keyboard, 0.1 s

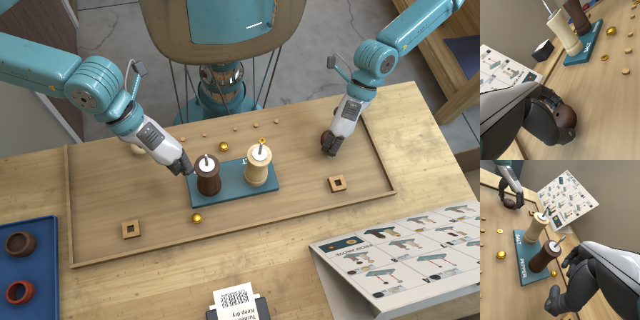R -117 663 292, -1 100 7, 79 5 -62, 25, tips 16 19 106, 16 75 108, 6 44 74. L 259 789 414, 0 100 0, 35 0 94, 42, tips 16 -18 124, 24 -75 125, 7 -75 125. Base. Camera 819, 3 91 41, 100 -4 0

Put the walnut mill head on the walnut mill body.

R> a17 f10 w12 k1 q1 L> r13 x15
